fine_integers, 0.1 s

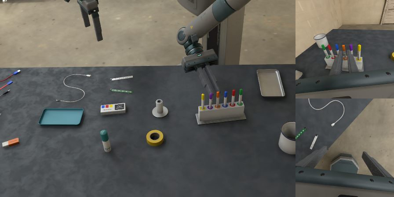R 684 91 163, 0 0 -100, 0 -100 0, 128. L 458 674 112, 17 91 -37, 98 -18 1, 16. Camera 1103 1466 1046, -31 -66 -68, -86 49 -9
68438,9110,16337,31392,-8,-35,12800,45842,67367,11184,-16391,-13756,-11204,1583

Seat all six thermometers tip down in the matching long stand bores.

68441,9091,16338,31406,-9,-15,12800,46933,64742,14637,-16376,-13760,-11187,1583
